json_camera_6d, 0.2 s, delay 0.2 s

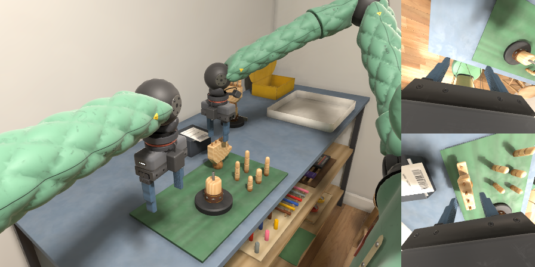R 61 7 1037, 3 90 44, 77 26 -58, 52. L -75 130 642, 2 90 44, 54 -38 75, 81. Camera 603, -3 -90 -44
{"right": {"position": [0.061, 0.007, 1.037], "rotation": [0.633, -0.357, 0.688, 0.774, 0.258, -0.578], "gripper": 0.052}, "left": {"position": [-0.075, 0.130, 0.642], "rotation": [-0.840, -0.220, 0.496, 0.542, -0.380, 0.749], "gripper": 0.081}}

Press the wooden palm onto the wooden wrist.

{"right": {"position": [0.062, 0.056, 1.061], "rotation": [0.633, -0.356, 0.688, 0.774, 0.258, -0.578], "gripper": 0.052}, "left": {"position": [-0.075, 0.130, 0.643], "rotation": [-0.840, -0.220, 0.496, 0.542, -0.381, 0.749], "gripper": 0.081}}
